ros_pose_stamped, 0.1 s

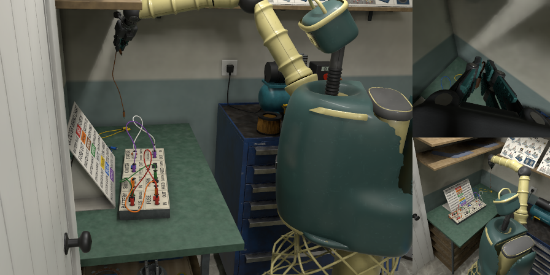R 950 -436 454, 51 -50 -70, -71 -71 0, 11. Base. Camera 211 1372 813, 16 -91 -38, -98 -19 4
pose: {position: {x: 0.9502, y: -0.4361, z: 0.4544}, orientation: {x: 0.852, y: -0.353, z: 0.357, w: 0.147}}
gripper: {position: 0.0107}
base: {forward: 0.0000, left: 0.0000, turn_left: 0.000}

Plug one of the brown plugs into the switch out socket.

pose: {position: {x: 0.9501, y: -0.4356, z: 0.4548}, orientation: {x: 0.852, y: -0.353, z: 0.357, w: 0.147}}
gripper: {position: 0.0070}
